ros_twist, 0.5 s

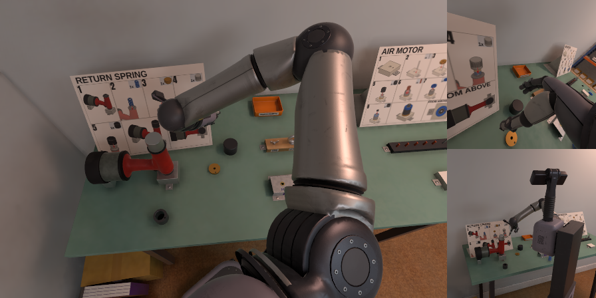R 495 -251 203, 37 -1 -93, -3 -100 0, 70, tips 13 -2 105, 20 81 105, 5 81 105, -9 34 55. Base. Head -37 57. Camera 107 -45 715, 44 -33 -84, -60 -80 0

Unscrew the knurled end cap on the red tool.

twist: {linear: {x: 0.034, y: 0.175, z: 0.119}, angular: {x: 0.06, y: 0.48, z: -0.34}}
gripper: {position: 0.070}
thumb: {thumb_x: 0.000, thumb_y: 0.000, thumb_z: 0.000}
index: {index_x: 0.000, index_y: 0.000, index_z: 0.000}
middle: {middle_x: 0.000, middle_y: 0.000, middle_z: 0.000}
ring: {ring_x: 0.000, ring_y: 0.000, ring_z: 0.000}
cmd_vel: {linear: {x: 0.000, y: 0.000}, angular: {z: 0.000}}
head: {pan: 0.00, tilt: 0.00}
